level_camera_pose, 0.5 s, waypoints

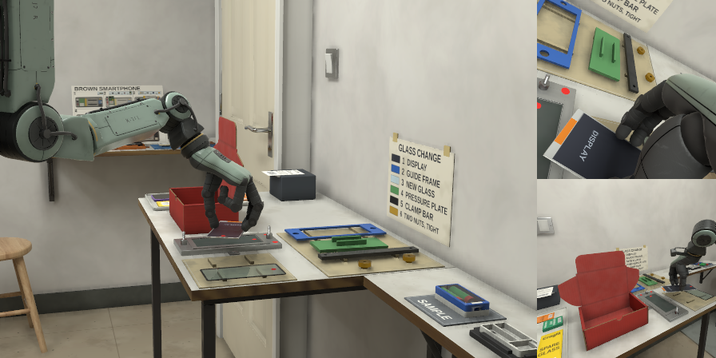R -78 365 1493, 0 100 -1, 99 0 -14, 48, tips 19 22 149, 31 88 150, 8 91 150, -13 51 68. Camera 1288, 0 18 98, 100 -1 0
R480591623500600499599500486048t500500500i500500500m500500500r500500500

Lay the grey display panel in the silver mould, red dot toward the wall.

R480591630500600500593500537033t502510498i499495499m500494498r500499501
